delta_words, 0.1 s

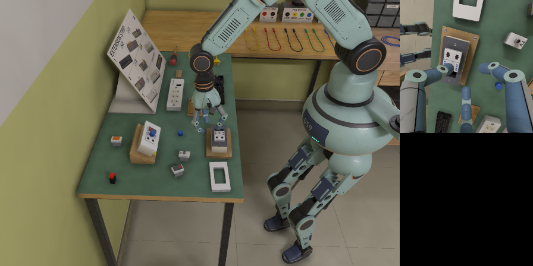R 43 737 872, 12 99 -7, -94 14 30, 50, tips 0 -33 146, 28 16 146, -28 17 146. Base. Camera 1628, 1 66 75, 100 -2 0

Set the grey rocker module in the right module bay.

R left 13 up 1 near 18 tipnear 2 ccw 20 tipleft 2 open 1t500501500i500499500m500500500
